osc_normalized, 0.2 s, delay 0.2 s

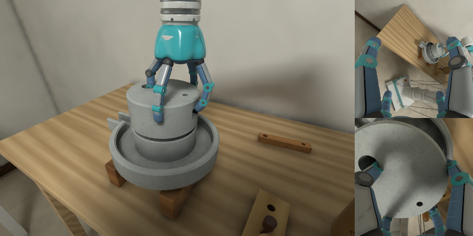R 438 -118 195, -2 2 -100, -73 -68 0, 90, tips 0 -64 123, 64 0 124, 0 40 123, -66 0 124. L 414 494 454, 44 -69 -58, 36 -45 81, 126, tips 0 73 123, 73 0 123, 0 -73 123, -73 0 123. Base. Head -18 32. Camera 163 -27 336, 81 -26 -53, -30 -95 0

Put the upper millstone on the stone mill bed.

[0.001, 0.000, -0.023, 0.000, 0.000, 0.000, -0.18, 0.000, 0.000, 0.000, 0.000, 0.000, 0.000, 0.000, 0.000, 0.000, 0.000, 0.000, 0.000, 0.000, 0.000, 0.000, 0.000, 0.000, 0.000, -1.00, 0.000, 0.000, 0.000, 0.000, 0.000, 0.000, 0.000, 0.000, 0.000, 0.000, 0.000, 0.000, 0.000, 0.000, 0.000, 0.000, 0.000]
